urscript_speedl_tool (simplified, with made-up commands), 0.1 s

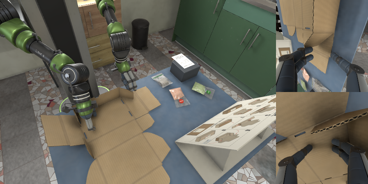R -181 620 348, 6 100 2, -24 -1 97, 50, tips 0 -34 145, 12 33 146, -12 33 147. L -21 600 529, 33 77 -54, -40 63 67, 45, tips 0 31 145, 12 -32 146, -12 -30 147. Base. Camera 640, 2 77 64, 100 -3 0

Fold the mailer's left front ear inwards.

right: speedl(in_tool([0.000, 0.000, 0.000, 0.00, 0.00, 0.00]), a=5)
right: rq_move(151)
right: set_thumb([0.000, 0.000, 0.000])
right: set_index([0.000, 0.000, 0.000])
right: set_middle([0.000, 0.000, 0.000])
left: speedl(in_tool([0.045, -0.028, 0.004, -0.21, 0.05, -0.04]), a=5)
left: rq_move(155)
left: set_thumb([0.000, 0.000, 0.000])
left: set_index([0.000, 0.000, 0.000])
left: set_middle([0.000, 0.000, 0.000])
set_base([0.000, 0.000, 0.00])
